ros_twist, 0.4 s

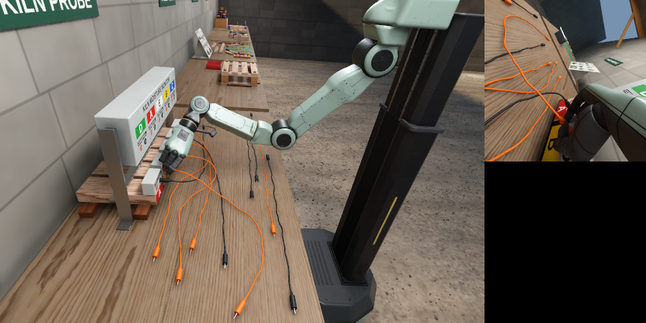R 765 161 74, 47 18 -86, -3 98 19, 3, tips 24 40 130, 24 70 131, 8 54 76, -13 52 68. Base. Camera 535 939 622, -3 -85 -53, -100 0 6

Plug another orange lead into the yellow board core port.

twist: {linear: {x: -0.045, y: -0.001, z: -0.008}, angular: {x: 0.00, y: 0.00, z: 0.00}}
gripper: {position: 0.000}
thumb: {thumb_x: 0.001, thumb_y: 0.038, thumb_z: -0.016}
index: {index_x: 0.005, index_y: -0.029, index_z: -0.013}
middle: {middle_x: 0.000, middle_y: -0.003, middle_z: 0.013}
ring: {ring_x: 0.000, ring_y: -0.005, ring_z: 0.013}
cmd_vel: {linear: {x: 0.000, y: 0.000}, angular: {z: -0.002}}
